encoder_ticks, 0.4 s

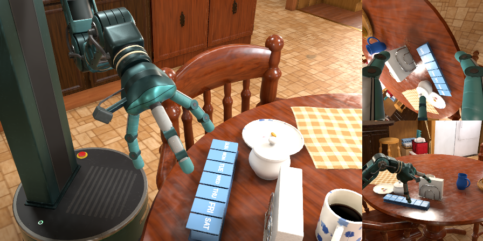R joints 55 36 93 3 -62 -161, 478 -480 907, 48 -21 -85, -32 86 -39, 148, tips 0 -84 152, 72 42 152, -72 42 152. Torso joints 563. Camera 563 -954 1303, -13 81 -57, 99 17 1
2668,2454,3101,2088,1344,217,148,0,-84,152,72,42,152,-72,42,152,563

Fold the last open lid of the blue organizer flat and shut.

done
